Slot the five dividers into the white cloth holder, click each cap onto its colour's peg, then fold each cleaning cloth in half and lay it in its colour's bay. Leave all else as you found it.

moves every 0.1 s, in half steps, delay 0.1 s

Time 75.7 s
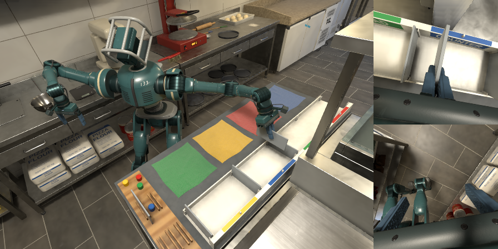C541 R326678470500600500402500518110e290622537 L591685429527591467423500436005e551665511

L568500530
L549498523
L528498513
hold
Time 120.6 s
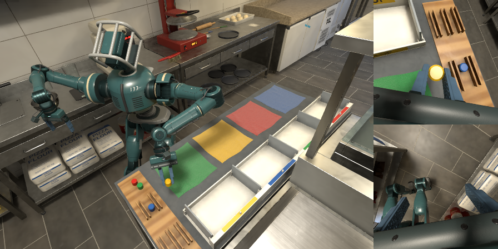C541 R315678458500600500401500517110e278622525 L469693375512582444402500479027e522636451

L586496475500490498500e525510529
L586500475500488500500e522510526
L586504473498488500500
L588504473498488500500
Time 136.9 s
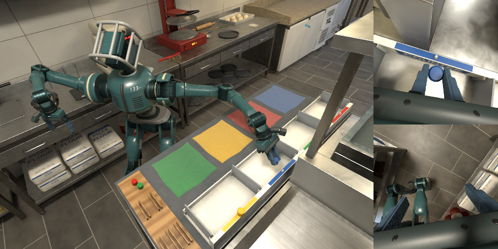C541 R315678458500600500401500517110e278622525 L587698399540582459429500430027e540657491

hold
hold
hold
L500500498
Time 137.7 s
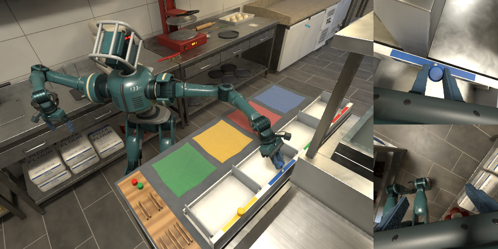C541 R315678458500600500401500517110e278622525 L590699396540582459429500430027e540655488

L510500492
L510500492
L510500492
L507500493
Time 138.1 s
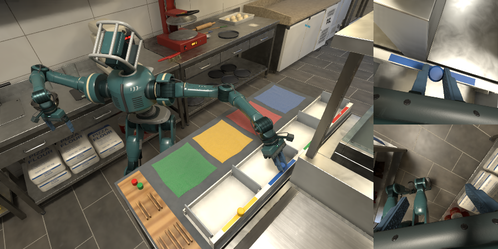C541 R315678458500600500401500517110e278622525 L592699394540582459429500430027e539654485

L508500491
L507502493
L505508497
L500510500
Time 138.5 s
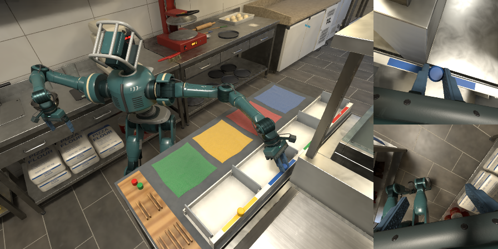C541 R315678458500600500401500517110e278622525 L593700393540582459429500430027e539653483

L498508500
L500508500
L500508500
L500506500
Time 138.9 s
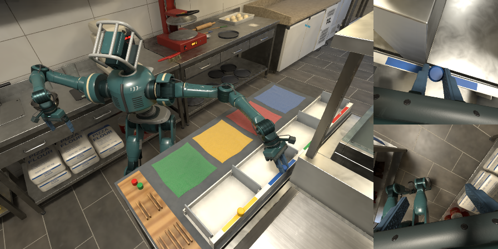C541 R315678458500600500401500517110e278622525 L593702393540582459429500430027e539653483

L500506500
L500508500
L500508500
L500506500
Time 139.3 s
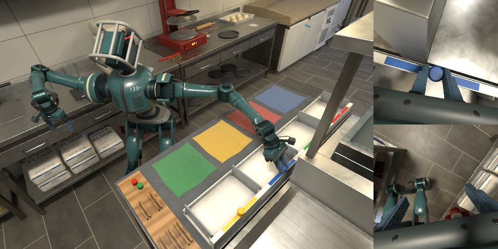C541 R315678458500600500401500517110e278622525 L593703393540582459429500430027e539653483

L500506500
L500508500
L500508500
L500510500
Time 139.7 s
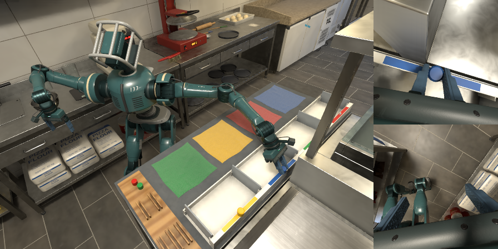C541 R315678459500600500401500517110e278622525 L593704393541581458429500430027e539653483

hold
L500502498500500500500
L500502500
hold
hold
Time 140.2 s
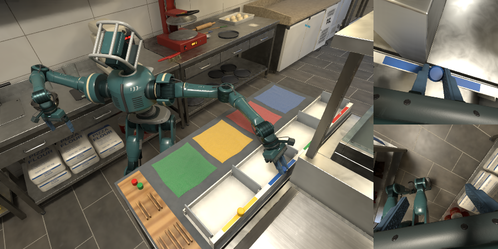C541 R315678458500600500401500517110e278622525 L593704393541581458429500430027e539653483

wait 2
L500506502502500500500
L500510502
L500514502
L500518502
L500522502
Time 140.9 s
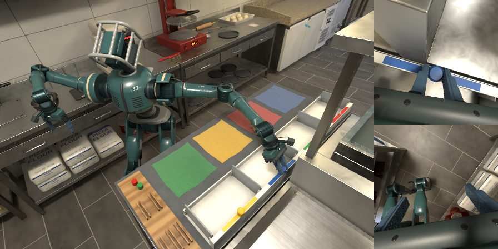C541 R315678459500600500401500517110e278622525 L593704393541581458429500430027e539653483

L500526502
L500530502
L500532502
L500534502
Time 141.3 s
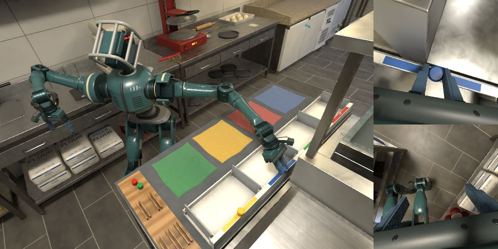C541 R314678459500600500401500517110e278622525 L593704393542580458429500430027e539653483

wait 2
L500526502
L500518502
L500512502
L500506500
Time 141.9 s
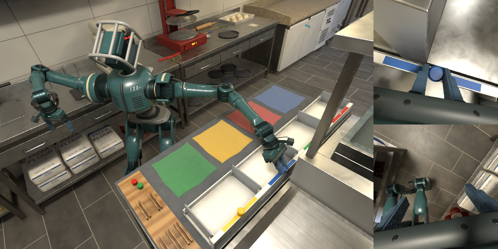C541 R315678459500600500402500517110e278623525 L593704393542581458429500430027e539653483

L500502500
L500500500
L498498500
hold
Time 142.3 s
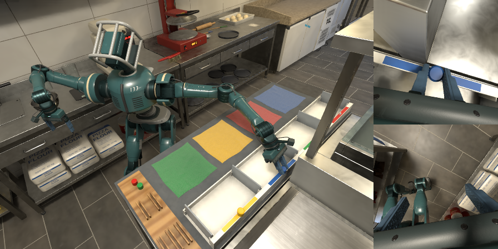C541 R315678458500600500402500517110e278622525 L593704393541581459429500430027e539653483

L500498500502500502500
hold
hold
L500500500500500500519
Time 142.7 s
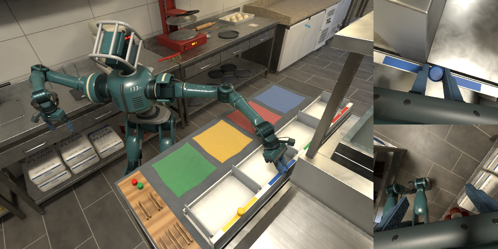C541 R315678458500600500402500517110e278622525 L593704393540582459429500430027e539653483

L500502500
hold
hold
hold
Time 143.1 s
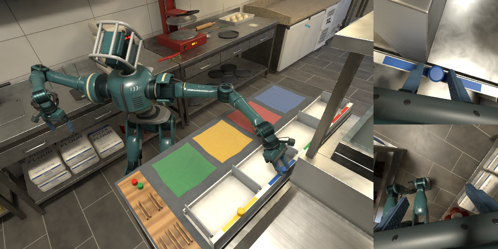C541 R315678458500600500401500517110e278622525 L593704393541582459429500430046e539653483

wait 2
L492484509
L480464519502500500500
L465448526
L449446525
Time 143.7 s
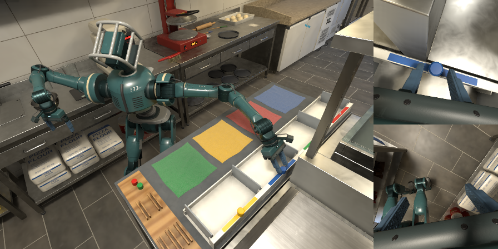C541 R315678458500600500401500517110e278622525 L589698396540582460429501430046e540655488

L430462518500502500500
L415482507
L404496501502502502500e500514514
L401498498502502502500
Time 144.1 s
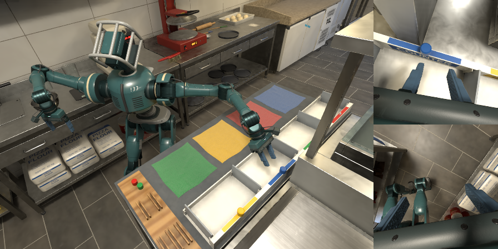C541 R315678458500600500401500517110e278622525 L573693398540582459428501431046e540658494

L401498497500504500500
L401500498
L401500498502504502500
L401498497
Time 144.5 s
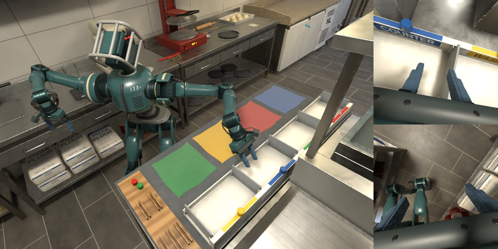C541 R315678458500600500401500517110e278622525 L552692397539582458426501432046e540657494

L401498498500504500500
L401498498500504500500
L401498498
L401498497
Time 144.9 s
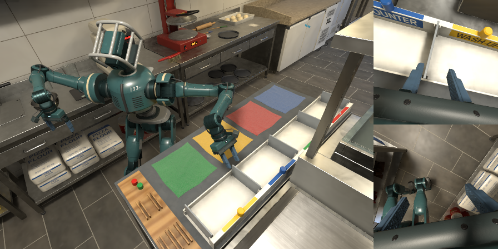C541 R315678458500600500401500517110e278622525 L531691397538582457425500434046e540654488

L401498497500504500500
L401498498
L401498498502504502500
L401498497
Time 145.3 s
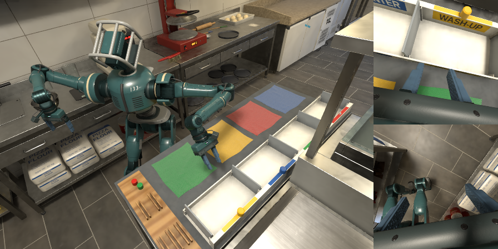C541 R315678458500600500401500517110e278622525 L511691396537582457423500436046e537649478

L403502497500504500500e471464434
L401508497500504500500
L404508493
L402514493502504500500
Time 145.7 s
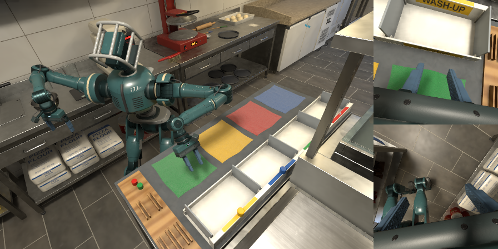C541 R315678458500600500401500517110e278623525 L490692395536582456422500437046e531642463

L404514493
L401514495500504502500
L401512495500504502500
L403514495e429480432
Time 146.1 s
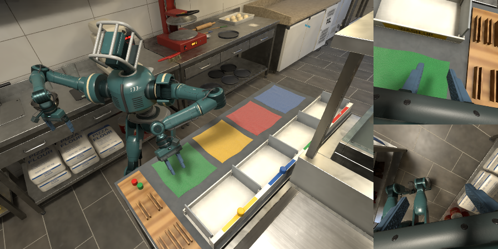C541 R315678458500600500401500517110e278623525 L470694393535582455421500439046e519637447

L404514493500504500500
L401512495
L401512495500504502500
L402512493500504502500
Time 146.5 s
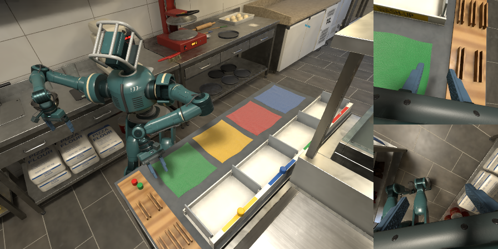C541 R315678458500600500401500517110e278622525 L450697391534582454419500441046e502635434

L402514493500504500500e410498458
L403514495500504500500
L419510496
L441508498
